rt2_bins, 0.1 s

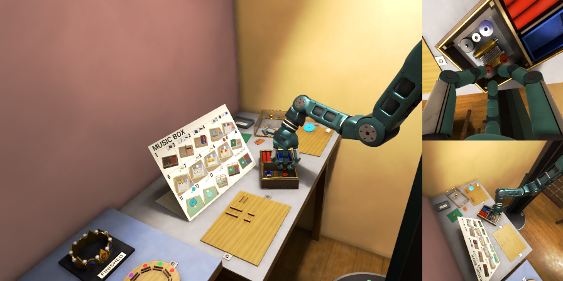R 274 -366 74, 0 -1 -100, -100 -5 0, 22, tips 0 -19 152, 17 10 153, -16 9 153. Base. Camera 727 496 734, -17 -86 -48, -96 25 -10

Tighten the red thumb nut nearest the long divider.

0 128 127 127 128 128 155 217 128 128 128 128 128 128 128 128 128 128 128 128
